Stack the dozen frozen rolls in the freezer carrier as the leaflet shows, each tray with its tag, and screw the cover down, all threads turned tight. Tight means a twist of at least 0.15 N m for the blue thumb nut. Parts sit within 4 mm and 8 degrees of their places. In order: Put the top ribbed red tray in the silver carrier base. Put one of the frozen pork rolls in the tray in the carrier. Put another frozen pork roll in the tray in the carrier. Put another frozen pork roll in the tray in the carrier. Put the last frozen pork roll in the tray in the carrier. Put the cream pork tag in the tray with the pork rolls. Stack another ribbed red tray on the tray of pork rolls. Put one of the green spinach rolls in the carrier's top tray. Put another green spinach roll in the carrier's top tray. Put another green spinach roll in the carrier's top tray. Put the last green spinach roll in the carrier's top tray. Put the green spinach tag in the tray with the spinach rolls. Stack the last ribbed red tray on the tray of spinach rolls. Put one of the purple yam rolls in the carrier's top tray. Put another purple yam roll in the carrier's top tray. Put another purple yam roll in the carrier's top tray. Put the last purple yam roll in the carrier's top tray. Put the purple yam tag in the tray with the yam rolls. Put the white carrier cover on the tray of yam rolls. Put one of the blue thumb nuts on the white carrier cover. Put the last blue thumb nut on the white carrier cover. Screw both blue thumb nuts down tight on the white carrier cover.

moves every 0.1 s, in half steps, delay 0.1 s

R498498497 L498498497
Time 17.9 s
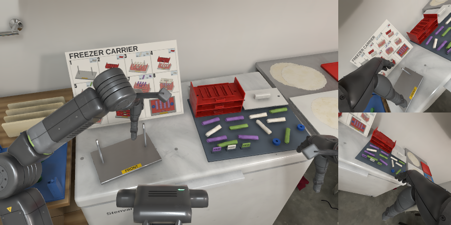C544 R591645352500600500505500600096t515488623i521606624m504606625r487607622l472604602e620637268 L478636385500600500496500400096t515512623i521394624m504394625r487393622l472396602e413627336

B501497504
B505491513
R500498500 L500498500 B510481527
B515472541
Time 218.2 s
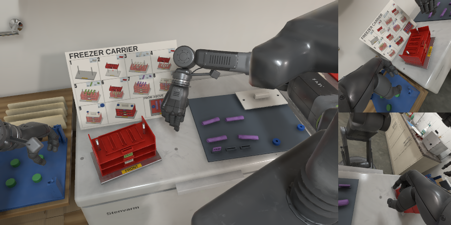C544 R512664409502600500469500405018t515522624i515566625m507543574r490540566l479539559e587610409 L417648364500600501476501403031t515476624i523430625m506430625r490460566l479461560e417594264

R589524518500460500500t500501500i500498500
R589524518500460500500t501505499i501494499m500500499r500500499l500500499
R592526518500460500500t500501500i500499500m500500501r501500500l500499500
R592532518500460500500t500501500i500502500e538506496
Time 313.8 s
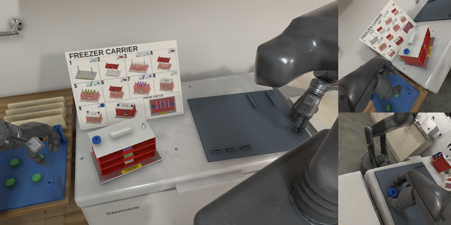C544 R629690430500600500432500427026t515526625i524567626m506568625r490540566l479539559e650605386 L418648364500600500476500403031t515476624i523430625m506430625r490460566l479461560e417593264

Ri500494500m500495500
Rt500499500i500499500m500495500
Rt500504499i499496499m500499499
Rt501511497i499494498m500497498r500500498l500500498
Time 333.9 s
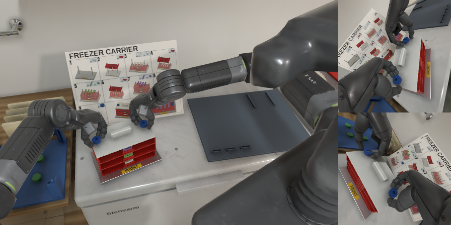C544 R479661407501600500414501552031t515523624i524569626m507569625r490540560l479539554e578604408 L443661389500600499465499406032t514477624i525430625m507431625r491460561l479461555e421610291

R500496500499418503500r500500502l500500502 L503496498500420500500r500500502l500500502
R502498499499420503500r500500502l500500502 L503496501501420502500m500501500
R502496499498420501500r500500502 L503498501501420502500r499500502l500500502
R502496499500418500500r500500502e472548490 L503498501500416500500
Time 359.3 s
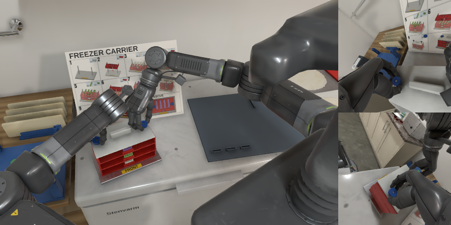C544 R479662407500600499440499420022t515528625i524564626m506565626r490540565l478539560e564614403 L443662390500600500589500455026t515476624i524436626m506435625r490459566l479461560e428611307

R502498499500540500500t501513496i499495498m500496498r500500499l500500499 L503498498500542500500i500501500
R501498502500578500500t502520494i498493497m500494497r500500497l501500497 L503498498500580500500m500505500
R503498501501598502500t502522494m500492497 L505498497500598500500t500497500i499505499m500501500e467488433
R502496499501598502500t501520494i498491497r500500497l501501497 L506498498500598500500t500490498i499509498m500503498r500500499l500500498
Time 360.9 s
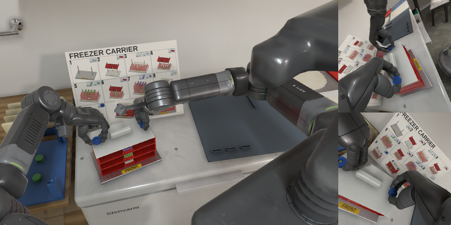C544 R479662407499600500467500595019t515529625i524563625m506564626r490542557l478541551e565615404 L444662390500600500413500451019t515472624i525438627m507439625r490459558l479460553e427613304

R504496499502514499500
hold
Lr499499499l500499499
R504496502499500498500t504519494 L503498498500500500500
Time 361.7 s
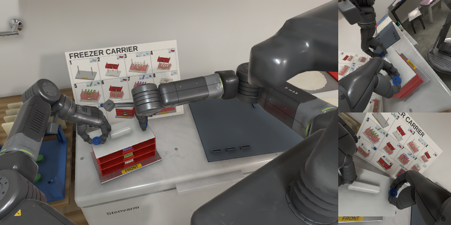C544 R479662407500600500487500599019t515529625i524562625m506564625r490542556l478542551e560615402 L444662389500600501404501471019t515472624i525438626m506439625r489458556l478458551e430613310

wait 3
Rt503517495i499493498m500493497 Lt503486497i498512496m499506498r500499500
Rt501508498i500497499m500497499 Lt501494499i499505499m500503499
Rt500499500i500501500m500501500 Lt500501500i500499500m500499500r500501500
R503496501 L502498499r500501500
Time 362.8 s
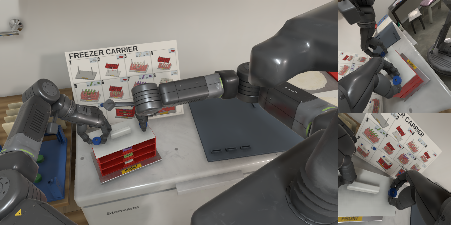C544 R480662407500600500487500599025t515526625i524565626m506566625r490542556l478542551e560615402 L444662389501600501404501471024t515475624i525436627m506437625r490458556l478458551e430613310

Lt500501500m501496500
Rt500500499r500498503l500499503 Lt500498500m501496500
Rr500498506 Lt500497500
R503498498500470500500r500498506l501498506 L504496499498470501500m500496501
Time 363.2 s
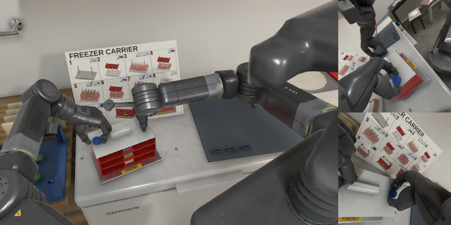C544 R479662407500600500487500599030t515524625i524568626m506568625r490542556l478541552e560615402 L443662389501600501404501471028t515477624i524433627m507435624r490458556l478458551e430613310

R502498499500430500500t500501500r500500503 L502496499498428501500
R503498501500404500500r500500502l500500503e579490529 L502496499498400501500m500495501
R504498499498398501500r500500502l500500502 L502498499500398500500i500499499r500500501l500501501
R504496499499400503500l500500502 L502496499502402499500i500497499m499500500r500502503e472474440
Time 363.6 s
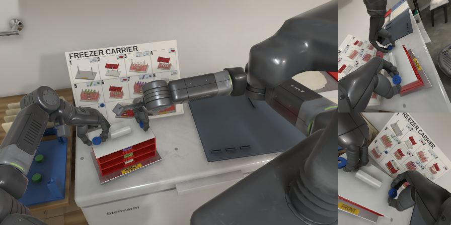C544 R479662407501600500452500588029t515525624i524568626m506568625r490540562l479539557e569614405 L443662389500600499423499436028t515475624i524433627m507431625r490458556l478458551e425614300

R502498499499408503500r500500502e557490513 L502498499503410501500m500501500r500501506l500501504
R500496500499412503500r500500502e538478511 L503496501500414500500i500499499l501503504e489484473
R500496500500414500500 L503498501500414500500r500500503l501502506
R503496501501416502500 L502498499500416500500i500501500r500500502l501501504
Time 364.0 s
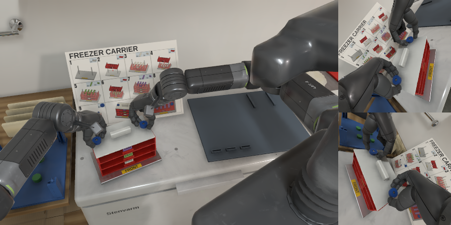C544 R479662407501600500409501541028t515525624i524568626m506568625r490540565l479539559e580611408 L443662389500600500475500403029t515475624i524431626m507431625r490459561l478460554e421609290

R502496499499416503500 L502496499500416500500r500500502l501500503
R503498501498416501500 L503496501500414500500r500500502
R502498499498412501500 L503498501500410500500r500500502l500500501
R502498499500406500500m501501500 L502498499501406502500r500500502l500500501
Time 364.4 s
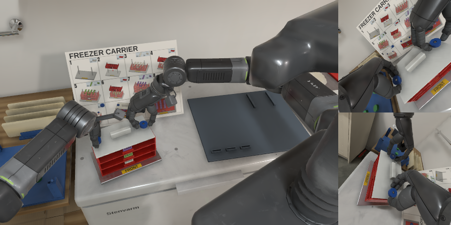C544 R479662407500600500401500485028t515525624i524568626m506568625r490540565l479539559e580611408 L443662389500600499532499405029t515475624i524431626m507431625r490459564l479461559e421610293

R501498497501398502500 L500498500500398500500e532510570
R501498497501398502500t500503500i500496500m500496500 L502498499500398500500t501500500i500504500m499503500
R502498496498434501500t500505500i500494500m500495500 L502498499498434501500i500506500m499505500
R502498496500478500500m500495500 L501500497497478502500i500506500
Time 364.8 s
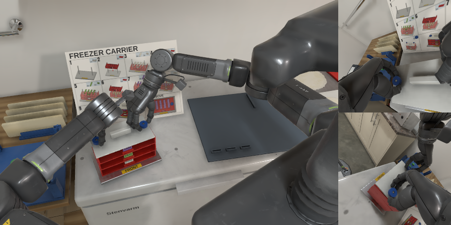C544 R479662407499600500432500427027t515526624i524568626m506568625r490540565l479539559e567614404 L443661390501600501584500446028t514475624i524432626m507432625r490459565l478461560e427612305

R503496498502502499500t500499500i500494500m500495500 L499498496498502501500i500506500m500505500
R502496499502516499500t500504499i499498499m500498499 L502498496500516500500t500501500i500506500m500504500
R502498499502552499500t501512497i499495498m500495498r500500498l500500498 L503498498500552500500i500501499m500505500e479488466
R501498502500586500500t502520494i498493497m500493496r500500497 L504500499497586499500t500496499i499504498m500501499
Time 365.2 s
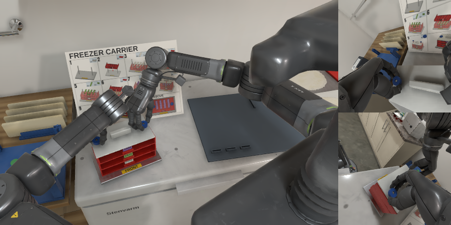C544 R479662407500600500437500422022t515526625i524563626m506564626r490540565l479539559e565614404 L443661389500600501587500451023t515476624i524438626m506437625r490459566l478461560e428612306

R503496501501598502500t503520494i499492497m499492496l501500497 L506498498500598500500t501488498i498506498m500504498r500500498l501499498
R503496501499594503500i498491497m499491496r500500497 L506496498502596499500t501482496i498510497m500506497r500500497
R501496502499592503500r500500497l501501498 L504496499502592499500t501483496i498511497m500509497l501500497e482486455
R501496502498590501500l500500498e523486506 L503498498502590499500t501484496i498513496m500510496r500500497l501500497
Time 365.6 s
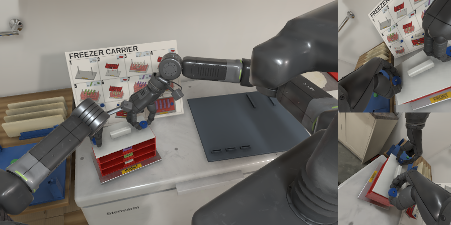C544 R479662407500600501404500472019t514529624i524563625m506563625r490540562l479540556e579614407 L443662389500600500545500411020t516473624i524438626m506438625r490459564l479460558e422611295

R501496502500588500500m500492497r500500497l500500498 L503496498502588499500r500500497
R502496503500588500500 L503498498502588499500l500500498
R504496502500588500500t506518495i498490497r500501497l500501498 L503498498500588500500r500500497l500500498
R504496502500588500500 L504498495500586500500
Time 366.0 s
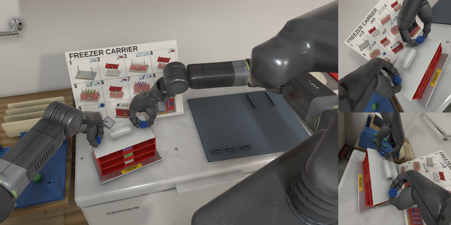C544 R479662407500600500405500530019t512529624i524563625m506563625r491540559l479540554e581611408 L443662390500600500486500401019t516473624i524439626m506438625r490459561l479460555e420609290

R503496498500586500500t507516495i498491497m500495498l500501498 L504496495500584500500t500484495i498512496r500499497l500499498
R502496499500582500500t508518495i498490497m500494498r499501499l500501498 L502496496501580497500e518512545
R502496496500574500500 L502496496501574497500
R501496497502564499500t510518495r499501499 L502496496500566500500r500499498l500499498
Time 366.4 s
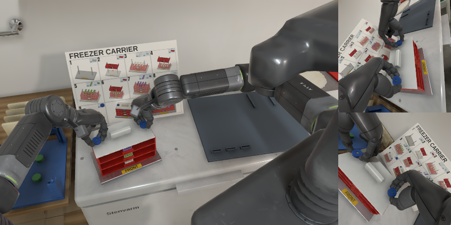C544 R480662408499600500437500577018t511530624i524562625m506562624r490541557l478541552e574613406 L444662390500600500435500424019t516473624i524439626m506439625r490459558l479460553e423612296

R501498497502554499500r500501499 L501496494500556500500
R501496497500548500500t512518494e457500486 L501496494500548500500
R501496497500544500500 L499496496500542500500
R501496497499538498500t514519494r500501500 L501496497500536500500
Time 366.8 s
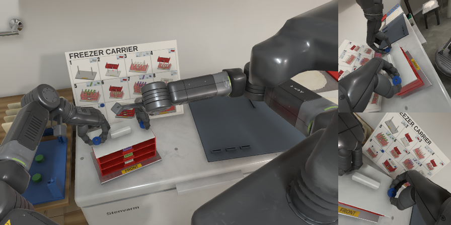C544 R480662408499600500471499596017t510530624i525562625m506562625r490542556l478542551e565614404 L444662389501600500411501455019t516473624i524439626m506439625r490458556l478459551e427613305

L501496497498522501500
hold
R501496497500502500500t515518494i497489496 L499496496
Lt498483495r499499500
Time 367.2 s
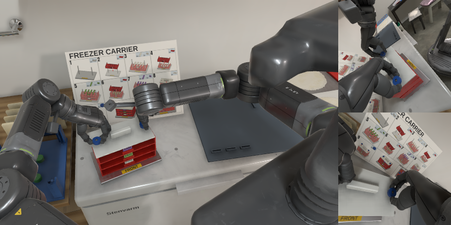C544 R480662407500600500487500599017t510530624i525562625m506561625r490543556l478542551e561615402 L444662389500600500404500471019t517473624i524439626m506439625r490458556l478459551e430613310

hold
L501498497500500500500
hold
hold
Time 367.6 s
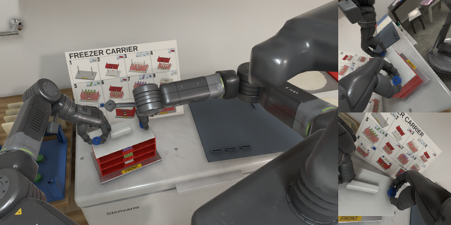C544 R480662407500600501487499599017t510530623i525562625m506561625r490543556l478542551e561615402 L444662389500600500404500471019t516473624i524439626m506439625r489457556l478459551e430613310

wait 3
Ri496488496 Lt497484495
hold
hold
Lt498491498i499506498m500505498
Lt500499500i500501500m500501500
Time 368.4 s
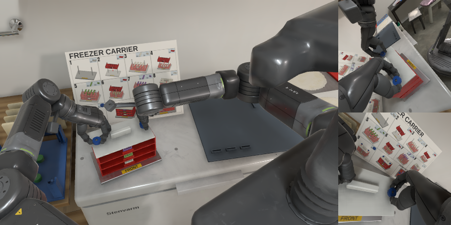C544 R480662407500600501487499599017t510530623i524563625m506561625r490543556l478542551e561615402 L444662389500600500405500470021t516474624i524438626m506438625r489457556l478459551e430613310

Lt500501500i500499500m500499500
Lt500501500i500498500m500498500
Lt500502500i500498500m500498500
Lt500503500i500498500m500498500
Lt500503500i500497500m500497500
Lt500501500
Lt500498500i500499500
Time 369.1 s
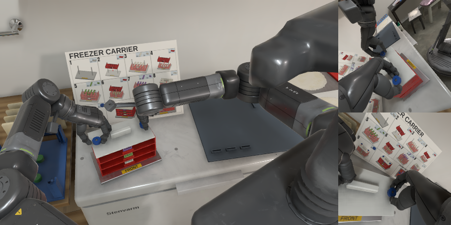C544 R480662407500600501487499599017t511530624i524563625m506561625r490543556l478542551e561615402 L444662389500600500404500470028t516477624i524435626m506435625r489457556l478459551e430613310

Lm500498500
L504498499500482500500
L502496499500446500500m500498500
L500496500500414500500m500497500
L499496498501400502500e461490420
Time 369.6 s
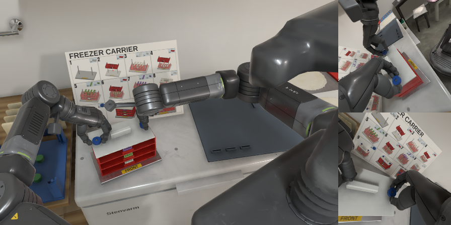C544 R480662407500600501487499599017t511530624i524563625m506561625r490543556l478542551e561615402 L444662389500600500410500457026t517475624i524434626m506435625r489457556l478459551e428613306

L502498499500402500500i500498499m500498500r500501502l500501501
L502496499502406499500t499500500i500497499r501503503l501502503
L502496499502412499500i500500499r500502506l501502505
L502496499502438499500t499495500i499505500m500504500r500501509l501501508
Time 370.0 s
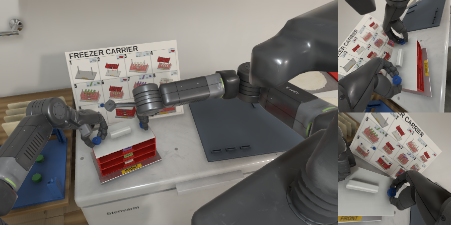C544 R480662407500600501487499599017t511530624i524563625m506561625r490543556l478542551e561615402 L443662389500600499456499410028t516475624i524433625m506432625r490459558l478460552e421611292

Li499504500r500500507
L503498501500496500500i500504500m500504500
L502498499500506500500t500501500i500499500m500504500
L502498499500526500500m500504500
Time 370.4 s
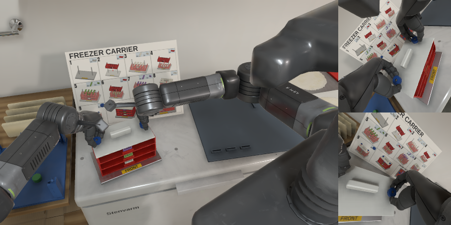C544 R480662407500600501487499599017t511530624i524563625m506561625r490543556l478542551e561615402 L443661389501600500481500402023t515473625i524435626m506435625r490460566l479461560e420609290

L502500499500556500500t500498500i500501500m500499500
L503500498500578500500t500491498i499505499m500502499r500500499l500500499
L503498498500588500500t500487497i499507498m500504498r500500497l500500497
L503498498501586502500t500486496i499507498m500506497l501500497
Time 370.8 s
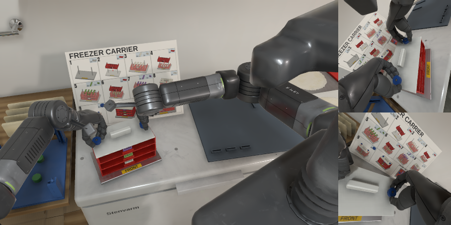C544 R480662407500600501487499599017t511530624i524563625m506561625r490543556l478542551e561615402 L443662389500600500451500413022t516473625i524436626m506436625r490460566l479461560e422611293

L503496498500582500500t499485496i499508498m500507497r500500497
R499496498 L505496497500572500500t498488497m500504498r500500497l501499497
L504496495500560500500t497487496i499509497m500505498
L504496495500546500500t497484495i499510497r500500497
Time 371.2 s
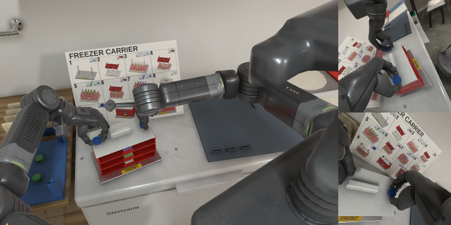C544 R480662408500600501487499599017t511529624i524563625m506560624r490543556l478542551e561615402 L443662389500600500413500451020t518471624i523436626m506438624r490460562l479461556e427614304

L504496495500526500500t497482495m500506498r500500497l500500498
Ll500500498
Lm500505498r500499497l500500498
Li499510497l500499498
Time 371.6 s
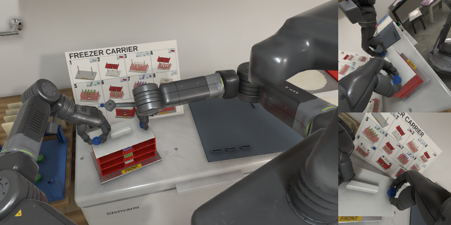C544 R480662408500600500487500599017t511529624i524563625m506560624r490543556l478542551e561615402 L443662389501600500405501470019t517471624i523436625m506439624r490460559l479460553e430613309

hold
L504496495498512501500
L502496496498528501500t496482494r499499499l500499499
L502496496501538502500
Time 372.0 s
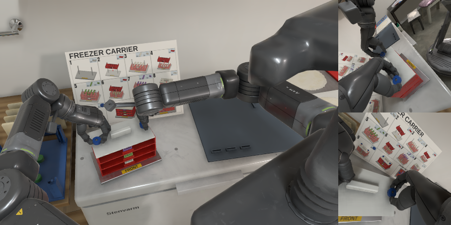C544 R480662408500600501487499599017t511529624i524563625m506560624r490543556l478542551e561615402 L443662389501600500403501475019t517471624i523436625m506438624r490459557l479459552e430613310

L501496494501538502500
L501496494501534502500r500498499
L501498494498528501500
L501498494498520501500
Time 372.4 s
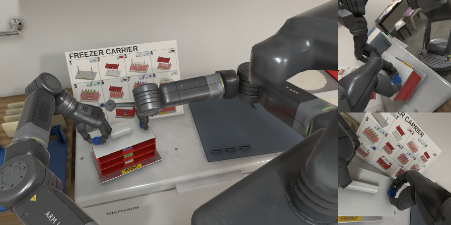C544 R480662408500600501487499599017t511529624i524563625m506560624r490543556l478542551e561615402 L444662389501600501400501498019t517471624i524436625m506439624r490457556l478458551e435612317

Lt495483494
L501496494
hold
Lt494483495
L502498496500500500500
hold
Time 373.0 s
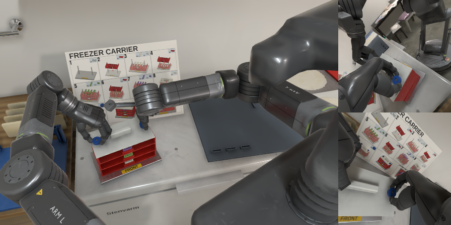C544 R480662408500600501487499599017t511529624i524563625m506560624r490543556l478542551e561615402 L444662389501600500400501504019t518471624i524436625m506439624r490457556l478458551e438612320

Lt493483494m501504498
hold
Lt495488496i499507498m500503499
Lt499496500i500502500m500501500
Lt500501500i500499500m500499500
Lt500501500i500498500m500498500
Lt500501500i500498500m500498500
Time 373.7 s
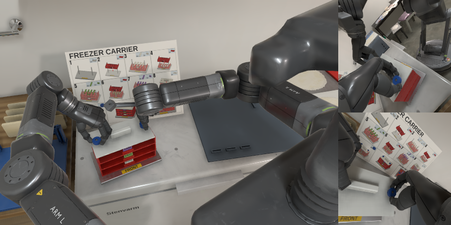C544 R480662408500600501487499599017t511529624i524563625m506560624r490543556l478542551e561615402 L444662389502600500400502504021t518473625i524436626m505439625r490457556l478458551e438612320

Lt500502500i500497500m500497500
Li500497500m500497500
Lm500497500
Lr500501501l500500501
Lt499500500m500498500r500502502l500501502
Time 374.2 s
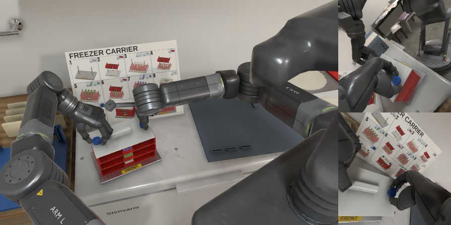C544 R480662408500600501487499599017t512529624i524563625m506560624r490543556l478542551e561615402 L444662389501600500400501504027t518475625i524432626m505434624r490457556l478458551e438612320

L502496499501492502500
L500496500499464503500r500500502
L500498500499434503500
L502500499500414500500m500498501
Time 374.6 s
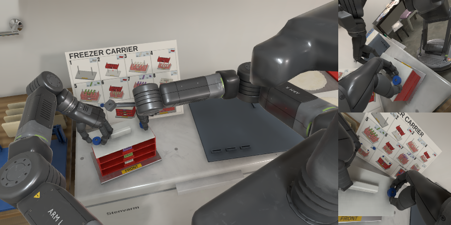C544 R480662408500600501487499599017t512529624i524563625m506560624r490543556l478542551e561615402 L443661389500600500400500495028t517475625i524431626m506434624r490459558l478459553e436612318

L502498499502408499500m500497501e448510412
L502498499502404499500
L502496499500404500500r500501501l501500501
L502498499500406500500t499500500r500502503l500500502
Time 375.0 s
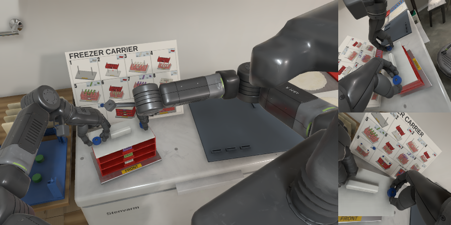C544 R480662408500600501487499599017t512529624i524563625m506560624r490543556l478542551e561615402 L443662390500600500421500439029t517475625i524431626m506432625r490458559l478459553e425615301

L502498499502414499500t498496500i500504500m501502501r500502507l501502507
L502496499502448499500t498494500i500506500m501504501
L502496499502482499500m500505500
L502498499500502500500t500500499i500506500m500506500
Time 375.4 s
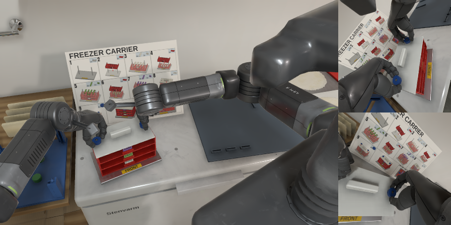C544 R480662407500600501487499599017t512529624i524563625m506560624r490543556l478542551e561615402 L443662389500600500464500407025t515474625i524434626m506433626r490460565l479461558e421613291

L502498499500512500500i500501499m500506499
L502498499500536500500t501497499i499502499m500501499
L502498499500562500500t501488498i499504498m500502498l500500499
L503498498500576500500t501482496i499508498m500505497r500500497l500500497e519506550
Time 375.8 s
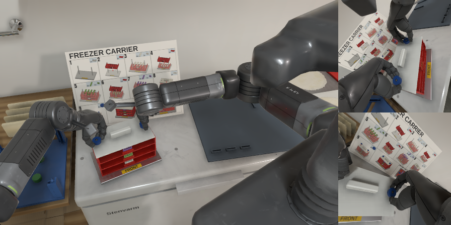C544 R480662408500600501487499599017t512529624i524563625m506560624r490543556l478542551e561615402 L443661389500600500455500411023t515475624i524436625m506438626r490460566l479461560e422613292

L504498495500576500500i499509498l501500497
L505498497500570500500t499484496i499511497m500505498r500500497
L505498497500564500500t497483495i498512496m500506498r500500497l501499497
L504498495500554500500t496482494i498513496m500506498
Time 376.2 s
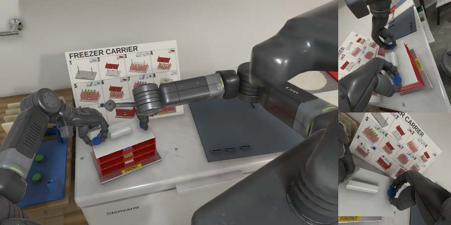C544 R480662408500600501487500599017t512529624i524563625m506560624r490543556l478542551e561615402 L443662390500600501418500443018t519471624i525436626m506439624r490460563l479461557e426615301

L506498494500542500500t494482494r500500497
L504496495498526501500r500500497l500500498
Lt493482494l500500498
L503498493498504501500
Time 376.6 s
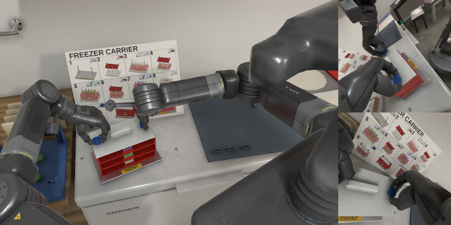C544 R480662408500600500487500599017t512529624i524563625m506560624r490543556l478542551e561615402 L443662390501600501405501468017t520471624i525437626m505440624r490460560l479460554e430614309

Lt492482494r500499498l500499498
hold
R499496498498512501500 Lt491482494
R498496497498530501500 Lt491482494r499499499l500499499
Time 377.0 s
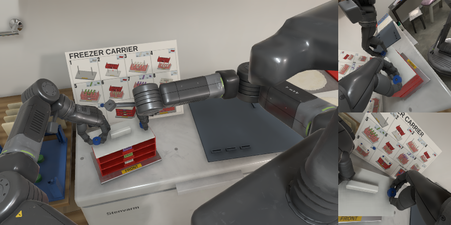C544 R480662408500600500487500599017t512529624i524563625m506560624r490543556l478542551e561615402 L443662390500600500405500469017t519471624i525437626m505440624r490460557l479459552e430614310

R498496497500544500500
R498498497500548500500e455490480
R499496496500546500500e460474483 Lt490482494i498511497r500498499
R501496497500540500500e465466487 L504498495
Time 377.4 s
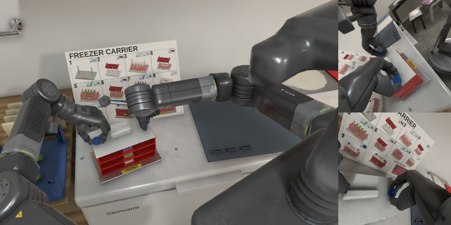C544 R480662407500600500511500599017t510529624i524562625m506560624r490543556l478542551e555615399 L443661390500600500405500469018t518471624i525437626m505439625r490459556l478458551e430614310

R501496497500528500500
hold
hold
hold
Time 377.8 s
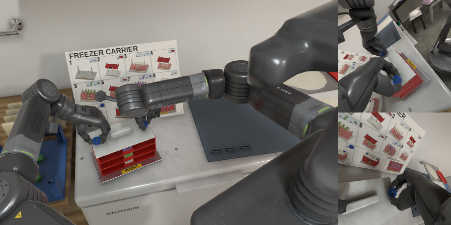C544 R480662407500600500529500596017t509530623i524562625m506561624r490543556l478542551e551611398 L443661389501600500405501469018t517471625i525437626m505439625r490457556l478458551e430614310

R503498498500500500500 L503498498500500500500
hold
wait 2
R503498498500500500500 L503498498500500500500
hold
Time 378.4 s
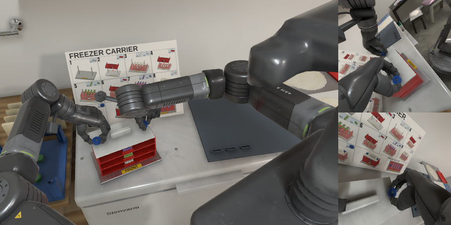C544 R480662407500600501529499596017t510530623i524563625m506561624r490543556l478542551e551611398 L443661389501600500405501469018t516471625i525437626m505439625r490457556l478458551e430614310

hold
hold
R502498499t511513497i498491498m499497499 Lt494487496i498508498m501504499
R502496499498504501500t503504500i499497500m500499500 L503498498499502503500t498496499i499502499m500501499
R500496500498506501500t500499500i500501500m500501500e491490497 L504498495499504503500t500501500i500499500m500499500
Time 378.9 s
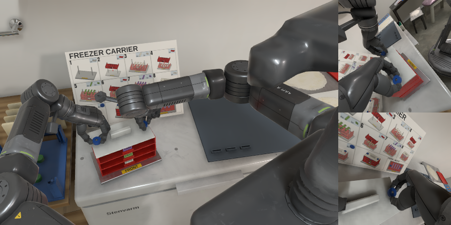C544 R480662407500600501528499596017t510530623i524563626m506561625r490543556l478542551e551611398 L443661389501600500405501468018t517471625i525437626m505439625r490457556l478458551e430615309

Rt500498500m501501500 Lt500501500i500499500m500499500
Rt502498500i500502500m500502500 Lt499502500i500498500m500497500
Rt502498500i500503500m500503500 L502498496t499502500i500498500m500497500
Rt503495500i500506500m500508500r500499502l500499501 Lt499506500i500493500m500493500r500501502l500501501
